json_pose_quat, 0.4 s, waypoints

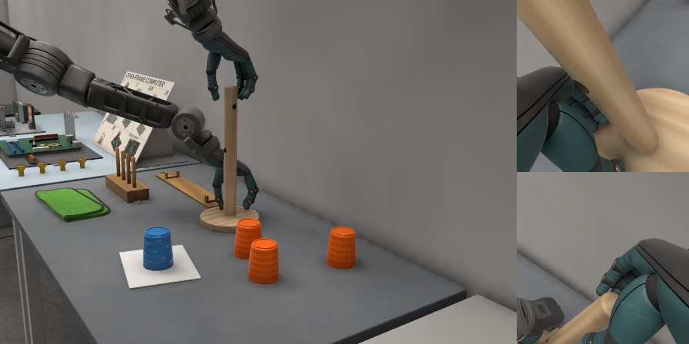R 631 -69 1104, 0 1 -100, 100 2 0, 44, tips 15 17 124, 21 77 126, 4 76 126, -13 77 122. L 666 -46 833, -3 -10 -99, -88 47 -2, 43, tips 17 -18 124, 21 -76 126, 4 -75 125, -13 -76 122. Base. Camera 7 -1094 1262, 55 79 -27, 82 -56 2
{"right": {"position": [0.631, -0.069, 1.104], "rotation": [0.002, -0.699, -0.715, -0.002], "gripper": 0.044, "thumb": [0.015, 0.017, 0.124], "index": [0.021, 0.077, 0.126], "middle": [0.004, 0.076, 0.126], "ring": [-0.013, 0.077, 0.122]}, "left": {"position": [0.666, -0.046, 0.833], "rotation": [0.038, 0.512, -0.858, 0.034], "gripper": 0.043, "thumb": [0.017, -0.018, 0.124], "index": [0.021, -0.076, 0.126], "middle": [0.004, -0.075, 0.125], "ring": [-0.013, -0.076, 0.122]}, "base": [0.000, 0.000, 0.000]}

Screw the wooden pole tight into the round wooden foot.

{"right": {"position": [0.627, -0.070, 1.102], "rotation": [0.003, -0.413, -0.911, -0.003], "thumb": [0.016, 0.017, 0.124]}, "left": {"position": [0.653, -0.039, 0.809], "rotation": [0.048, 0.515, -0.855, 0.022], "gripper": 0.052, "thumb": [0.019, -0.014, 0.125], "middle": [0.003, -0.086, 0.129]}}
